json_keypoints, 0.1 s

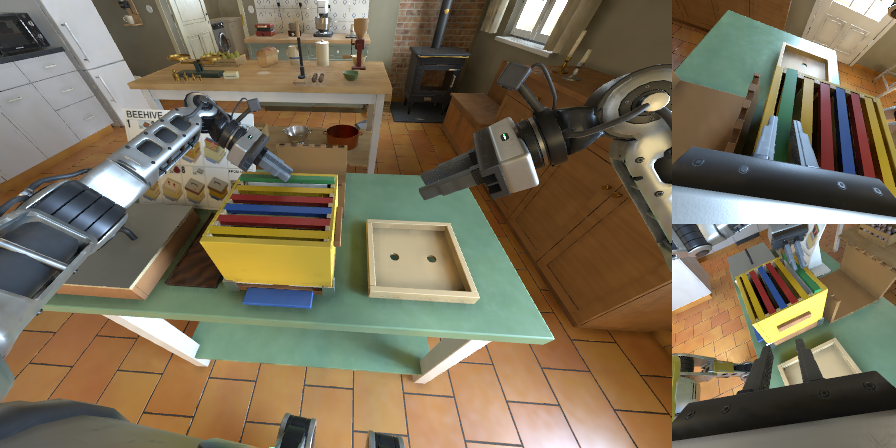R 435 -90 301, 13 75 -64, 99 -17 0, 32. L 566 208 205, 2 -77 -64, -99 -10 9, 19. Base. Head 9 46. Camera 119 12 514, 69 11 -72, 16 -99 0
{"right": {"points": [419.4, -180.4, 377.8, 409.3, -85.4, 300.6, 460.7, -94.4, 300.5]}, "left": {"points": [564.0, 300.6, 281.7, 546.8, 206.1, 207.1, 585.7, 209.9, 203.7]}, "base": [0.0, 0.0, 0.000], "head": [0.156, 0.802]}

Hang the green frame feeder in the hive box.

{"right": {"points": [419.6, -180.3, 377.7, 409.5, -85.3, 300.5, 460.9, -94.3, 300.3]}, "left": {"points": [557.7, 300.7, 280.8, 554.7, 207.8, 204.3, 574.6, 209.8, 203.6]}, "head": [0.153, 0.802]}
